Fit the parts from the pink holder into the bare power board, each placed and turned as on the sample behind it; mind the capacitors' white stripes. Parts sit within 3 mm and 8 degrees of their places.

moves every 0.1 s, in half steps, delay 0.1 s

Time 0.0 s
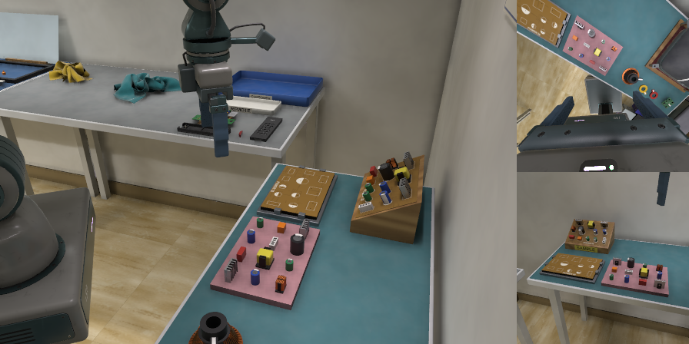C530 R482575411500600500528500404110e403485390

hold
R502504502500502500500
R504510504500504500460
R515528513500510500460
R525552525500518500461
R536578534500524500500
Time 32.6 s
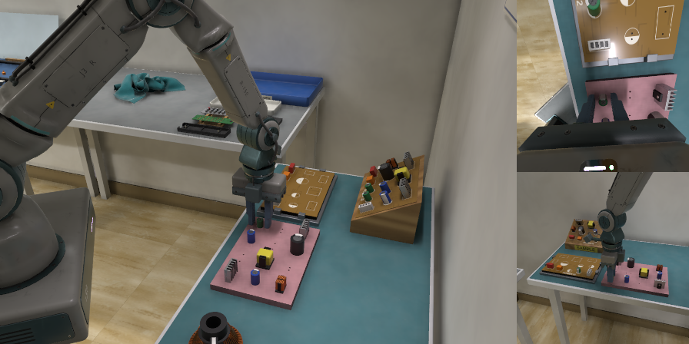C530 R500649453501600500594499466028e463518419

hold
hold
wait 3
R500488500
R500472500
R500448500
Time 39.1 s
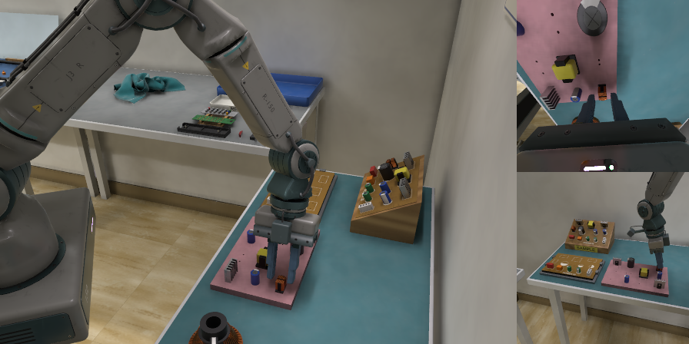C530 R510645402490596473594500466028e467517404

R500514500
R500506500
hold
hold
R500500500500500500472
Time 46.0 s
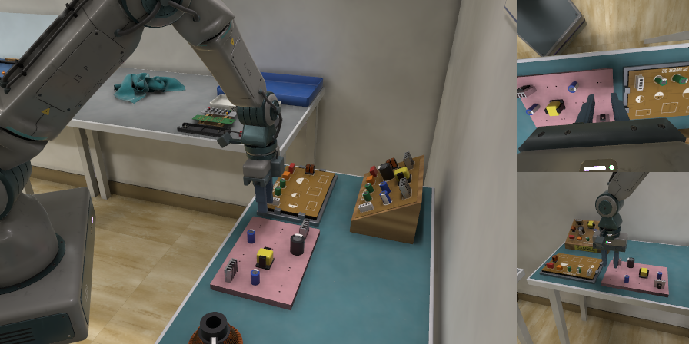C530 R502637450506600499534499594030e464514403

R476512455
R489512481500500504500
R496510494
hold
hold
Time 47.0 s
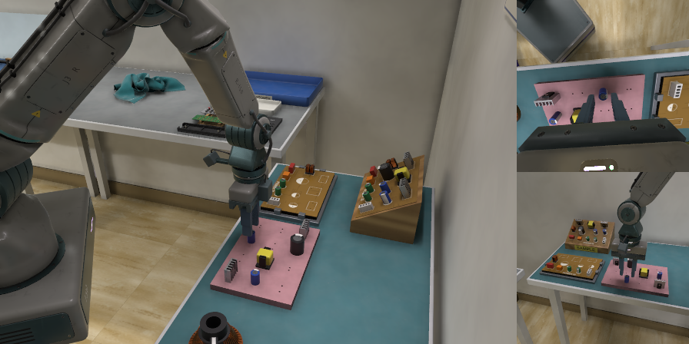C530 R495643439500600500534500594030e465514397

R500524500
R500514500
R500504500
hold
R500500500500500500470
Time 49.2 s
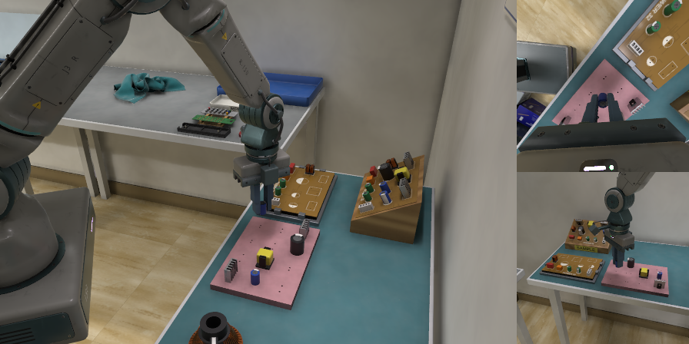C530 R502635448500600500593500537016e461511406

R528498535500598498500
R526500535500598500500
R526502535500598500500
R528500535500598500500
R528498535500596498500
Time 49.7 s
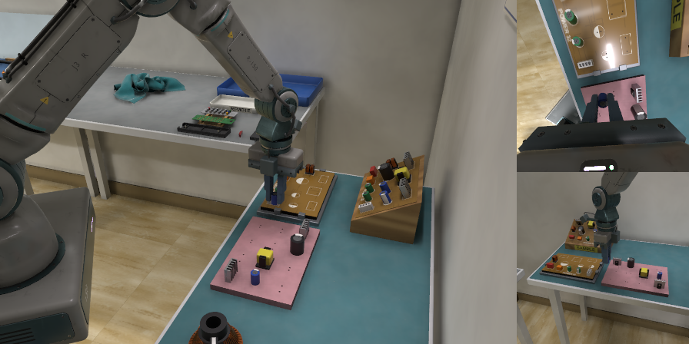C530 R510635457500600500585500447016e460515420

R528500535500596498500
R528500535500598500500
R528502533500598500500
R526506531500590498500
R521512527500576498500
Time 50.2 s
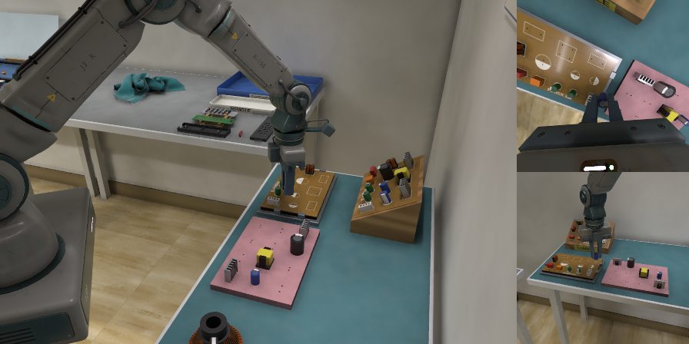C530 R517635467500600500509500400016e458521433

R515512519502552498500
R509508510502528500500
R502504502500512500500
hold
hold
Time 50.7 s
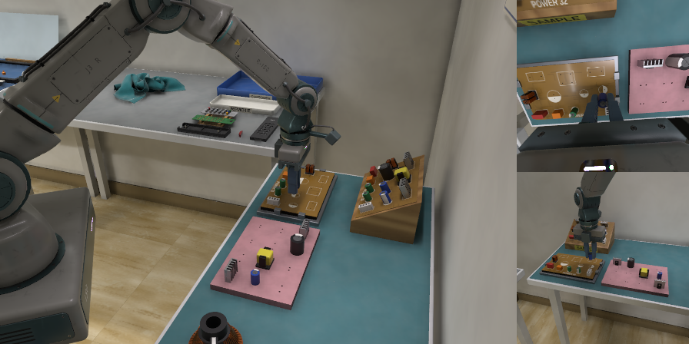C530 R521638472500600501466501406016e458526439

hold
R500514500
R500528500
R500532500
R500530500
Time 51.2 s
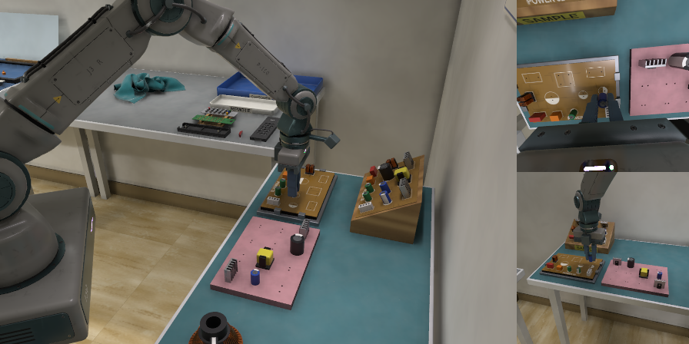C530 R521641472500600500466501406016e459528439

R500524500
R500518500
R500512498
R500508500
hold
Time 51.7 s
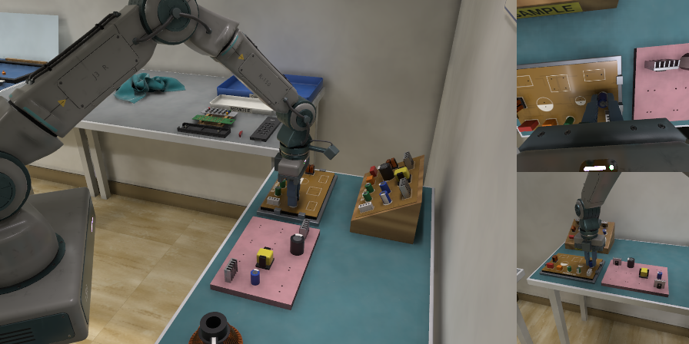C530 R521647472501600501466501406016e461531440

hold
R500500500
hold
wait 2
R500500500500500500510
hold
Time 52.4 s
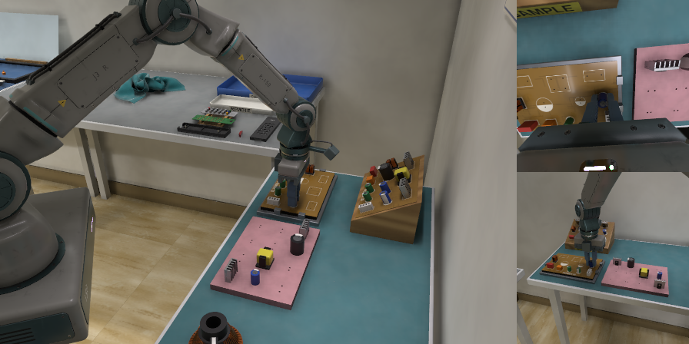C530 R521647472501600501466501406021e461531440

hold
hold
R500494500
R500480500
R498466494
R493456482
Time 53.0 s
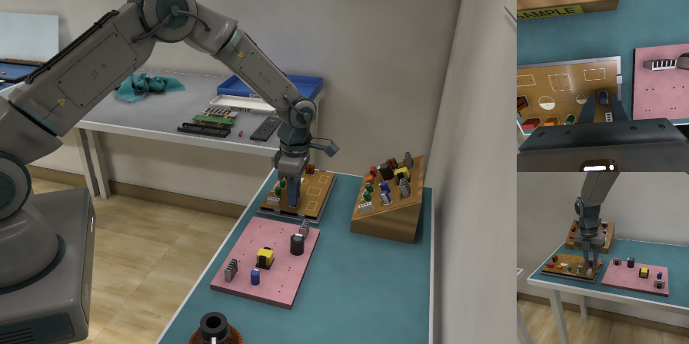C530 R521644472501600501467501406026e460530440

R486458459500500500504
R472476421
R460494392
R453500374
R451500368
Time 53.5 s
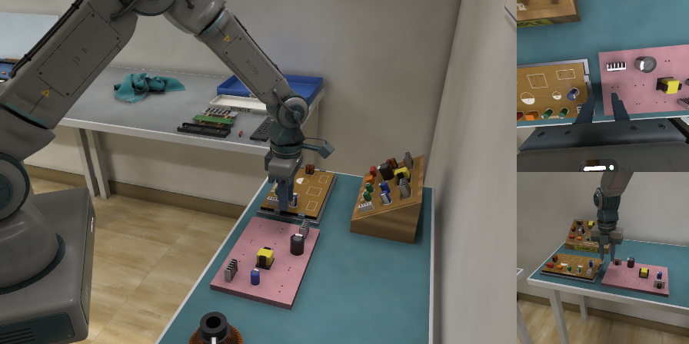C530 R514637452501600501467501406030e456518431

R451500368
R453500368
R453498372
R458500388
R470506419
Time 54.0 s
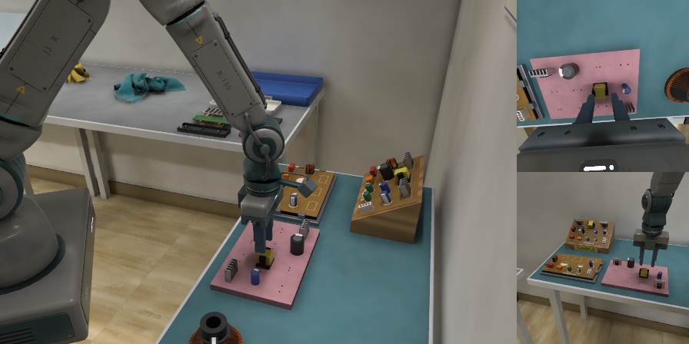C530 R501637416501600501466501406030e453506411

R484512453
R493512478
R498508494
R500504500
hold
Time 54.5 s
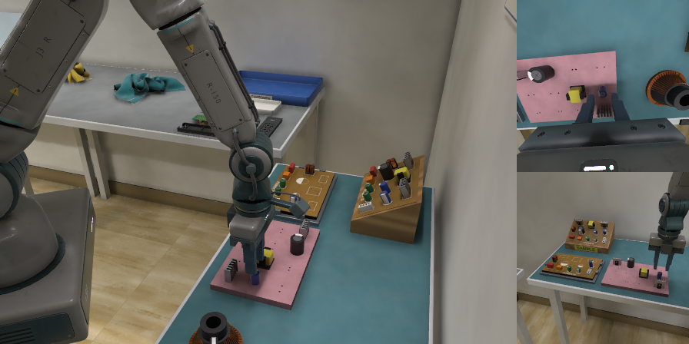C530 R498640407501600500467501406030e454505405

hold
R500516500
R500532500
R500538500
R500532500
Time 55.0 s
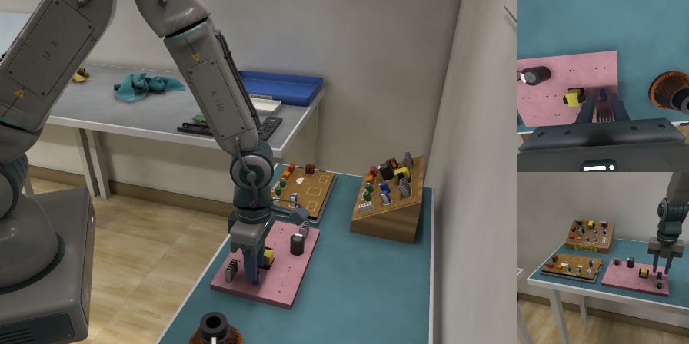C530 R498644407501600500466501406030e456507405

R500524500
R500514500
hold
hold
R500500500500500500470
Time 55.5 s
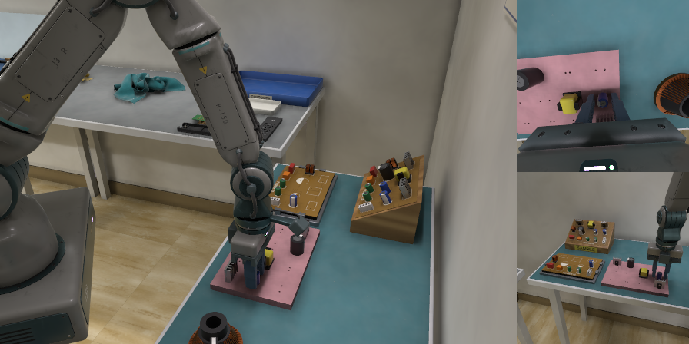C530 R498649407501600500466501406030e460511405

hold
hold
hold
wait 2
R500486500
R500468500
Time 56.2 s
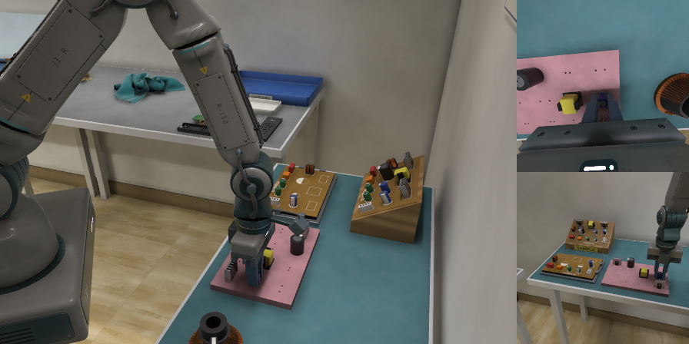C530 R498649407501600500466500406016e460511405

R500444502
R502432508500496500500
R509448528500482502500
R519476555500466502500
R533494588500448500500
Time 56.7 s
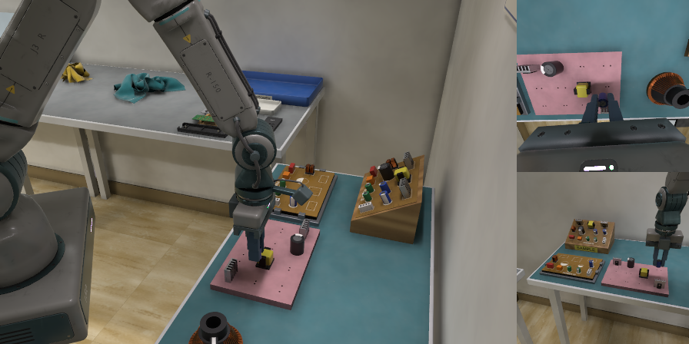C530 R500635412500600501475501403016e451503405

R540498610500434500500
R540500622500428500500
R543502626500426498500
R543502626500424498500
R542500624502424500500
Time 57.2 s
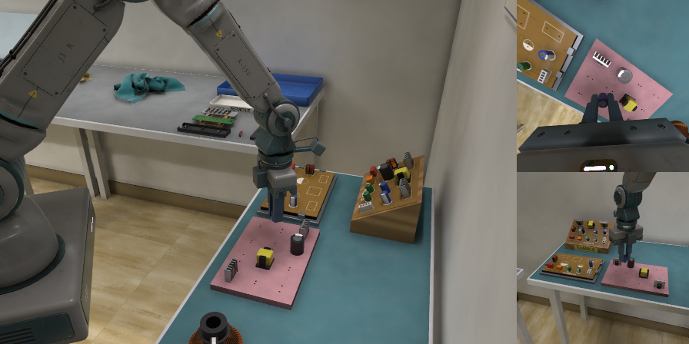C530 R510635443500600500539500408016e456510416

R542500624502426500500
R542502622500428500500
R540506614500432500500
R533512598502440500500
R523512565502460498500
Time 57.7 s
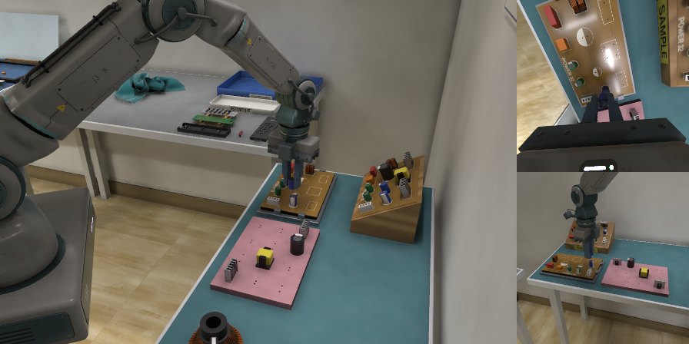C530 R521636476500600500588500453016e465525427

R512508535502480498500
R505504514
R502502502500498500500
hold
hold
